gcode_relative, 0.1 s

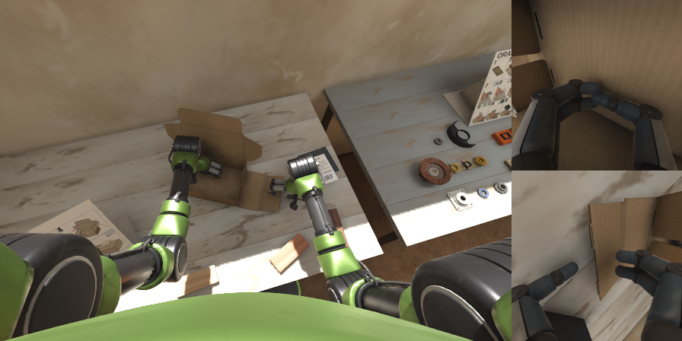R 429 -83 25, 10 47 -88, 18 86 48, 48, tips 0 -33 129, 12 32 131, -12 32 131. L 513 161 4, -1 -54 -84, 22 82 -53, 0, tips 0 2 127, 12 -4 130, -12 -4 130. Base. Camera 92 1 902, 44 1 -90, 2 -100 0

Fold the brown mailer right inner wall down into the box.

T1 G91 G1 X1.8 Y6.3 Z-4.1 A0.0 B0.0 C0.0 S47.9
T2 G91 G1 X0.1 Y0.2 Z-1.7
